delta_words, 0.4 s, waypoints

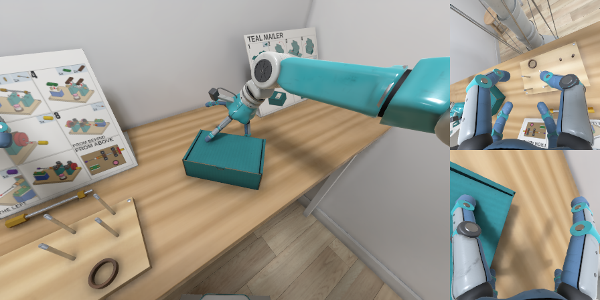R 3 291 414, -45 85 28, 59 5 80, 126, tips 0 -90 113, 87 0 115, 0 88 115, -88 0 115. L -301 128 118, 56 77 -29, -51 4 -86, 67, tips 0 40 123, 40 0 123, 0 -40 123, -40 0 123. Base. Head 1 43. Camera 1169, 0 69 73, 100 0 0

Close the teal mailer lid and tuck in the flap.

R right 20 away 12 cw 9t500501501i500500500m500500500r500500500 L left 104 up 27 near 40 tipaway 13 cw 7 tipleft 2 open 1t500500500i500500500m500500500r500500500 B500500500 E500500
